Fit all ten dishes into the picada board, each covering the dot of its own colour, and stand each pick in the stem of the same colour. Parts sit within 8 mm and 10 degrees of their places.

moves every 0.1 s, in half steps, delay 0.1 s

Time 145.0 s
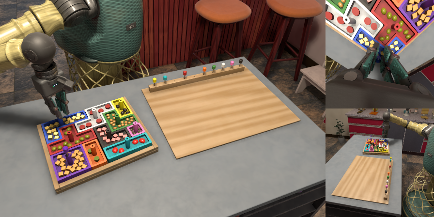C544 R416659413500600499439499421014e307643443

hold
R501498502
hold
hold
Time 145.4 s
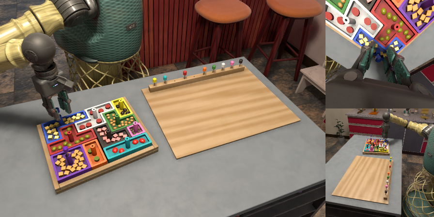C544 R416659413500600499439499421032e307643443

hold
hold
R501486502
R501470502
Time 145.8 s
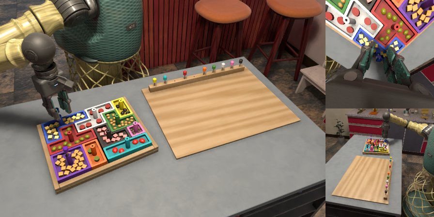C544 R416659413500600499439499421032e307643443

R506446504
R514432509
R529438519500498500500
R546460529
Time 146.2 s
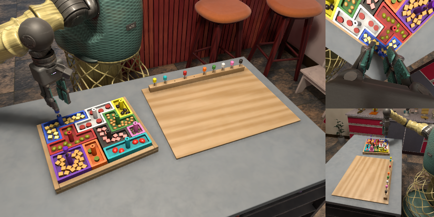C544 R418648414500600499439499420032e310638439

R569480543500498500500
R589494557500496500500
R604500566500496500500
R612500569499496498500
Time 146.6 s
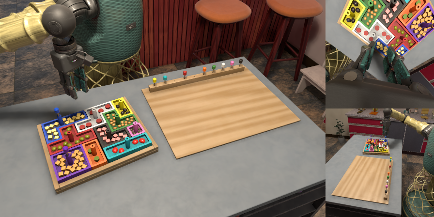C544 R433644424499600499441499419032e318624431

R613500571501494497500
R613500573501494497500e600392454
R613500573501494497500e610398458
R615500572501494497500e621400464
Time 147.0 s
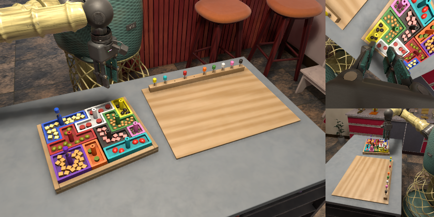C544 R457644439499600498444498417032e336600420

R613500573501494497500e629404472
R613500573501494497500e634414479
R615498572500494496500e637422486
R614500571501494497500e642432493
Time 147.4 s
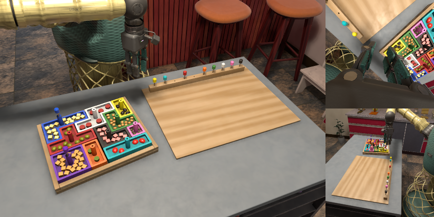C544 R480644454499600498448498415032e365578414

R613500573501494497500e643440501
R613500571501494497500e641450508
R613498571501494497500e640456515
R610500570501494497500e633464520
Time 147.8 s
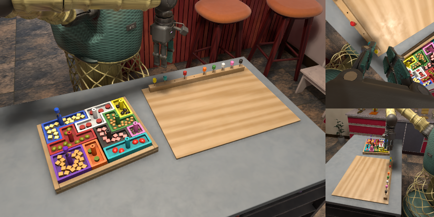C544 R504644469500600498451498413032e396565415

R596502563e614476521
R578506551501496497500e594486520
R557526535e572500512
R540550525e558514505
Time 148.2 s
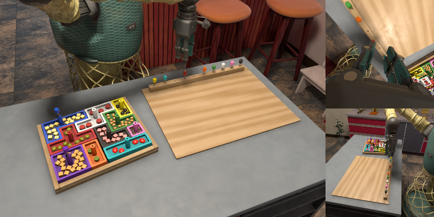C544 R523645482500600498454499411032e422558420

R525568514e544524497
R513572506501498497500e534528493
R505558502e520524492
R501538502e510516494
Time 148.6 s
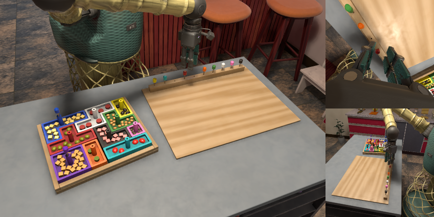C544 R528659484501600499455499411032e433563420

R498518501e506508500
R500508500e502504499
Re503502501
hold
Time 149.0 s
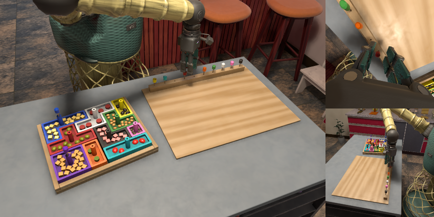C544 R527663484501600499455500411032e435565419

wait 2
R500510500
R500520500
R500528500500502500500
R502528499e511516496
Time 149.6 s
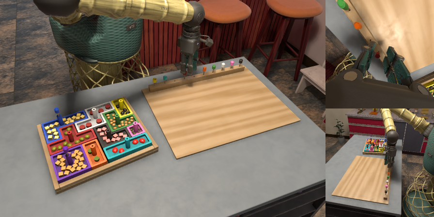C544 R527665484502600499455500411032e435565419

R502520499
R500510500
hold
hold
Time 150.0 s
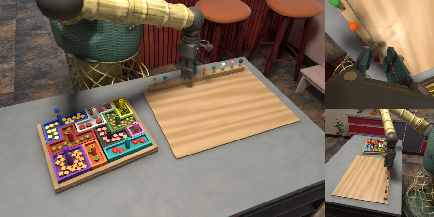C544 R528670484502600499454500411032e437568419

hold
R500500500500500500474
hold
hold
hold
